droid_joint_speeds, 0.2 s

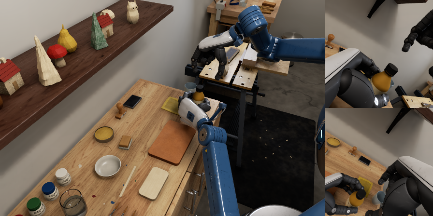R joints 54 40 -39 135 43 -114 65, 613 -179 245, 4 4 -100, 100 -9 3, 53, tips 22 15 177, 22 117 178, 9 62 105, -14 57 94, -30 55 85. L joints 25 28 -54 117 13 -29 98, 625 -156 111, 4 -95 -30, -99 -1 -11, 41, tips 22 -37 175, 30 -99 178, 5 -100 178, -18 -100 172, -39 -99 155. Torso joints 396. Camera 390 727 835, 32 -68 -66, -90 -43 0

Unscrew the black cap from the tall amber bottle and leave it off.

[0.18, 0.21, -0.53, -0.03, 0.07, 0.25, 0.16, 0.65, 0.000, 0.015, 0.000, 0.000, -0.015, 0.000, 0.000, 0.000, 0.000, 0.000, 0.000, 0.000, 0.000, 0.000, 0.000, -0.02, -0.05, -0.11, -0.11, 0.00, 0.14, -0.07, 0.81, 0.000, 0.000, 0.000, 0.000, 0.000, 0.000, 0.000, 0.000, 0.000, 0.000, 0.000, 0.000, 0.000, 0.000, 0.000, -0.003]
